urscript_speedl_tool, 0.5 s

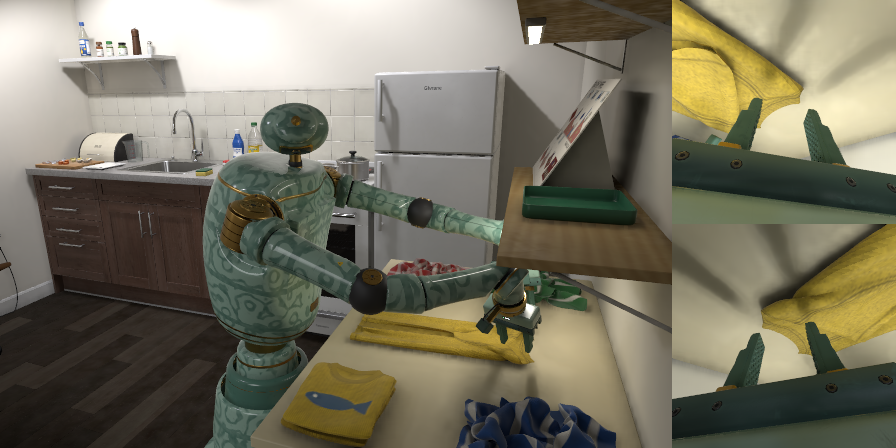R 404 576 1006, 29 90 32, -72 -1 69, 48. L 462 576 1139, 5 91 -41, 99 -1 11, 48. Base. Camera 1392, -1 27 96, 100 2 0

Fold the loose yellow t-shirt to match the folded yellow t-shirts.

speedl(in_tool([0.003, -0.002, 0.017, 0.00, 0.00, 0.00]), a=5) # right
rq_move(145) # right
speedl(in_tool([0.003, 0.001, 0.017, 0.00, 0.00, 0.00]), a=5) # left
rq_move(143) # left
set_base([0.000, 0.000, 0.000])
